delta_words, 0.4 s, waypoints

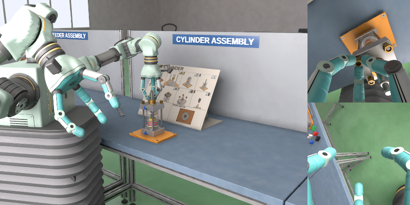R -119 197 670, 62 75 -24, -70 66 27, 86, tips 0 -51 147, 45 25 147, -45 25 147. L -14 337 1442, 0 100 0, 76 0 -65, 10, tips 0 13 147, 12 -7 148, -11 -6 147. Base. Camera 504, 0 24 97, 100 2 0

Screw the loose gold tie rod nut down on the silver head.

R right 1 tipaway 0 open 1t500499500i500500500m499500500 L up 7 cw 12 close 10t500497499i497503499m503501499 B500500500
